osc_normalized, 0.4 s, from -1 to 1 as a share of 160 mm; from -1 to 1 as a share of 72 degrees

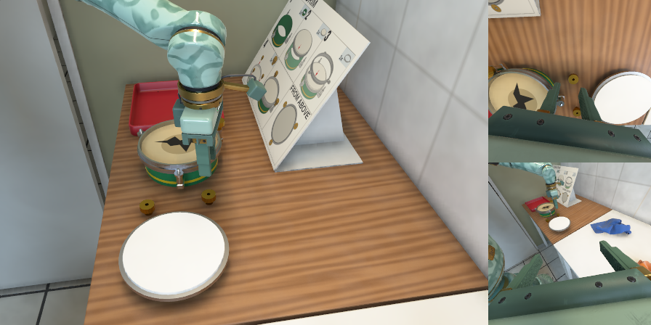R 361 -187 276, 35 81 -47, 94 -34 11, 110. L 497 386 91, 1 1 -100, -8 -100 -1, 36. Base. Camera 570 -142 504, -1 79 -62, 100 2 0

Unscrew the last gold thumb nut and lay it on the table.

[0.000, 0.000, 0.000, 0.000, 0.000, 0.000, -1.00, 0.017, 0.288, 0.084, 0.008, 0.006, -0.533, 0.33, 0.000, 0.000, 0.000]
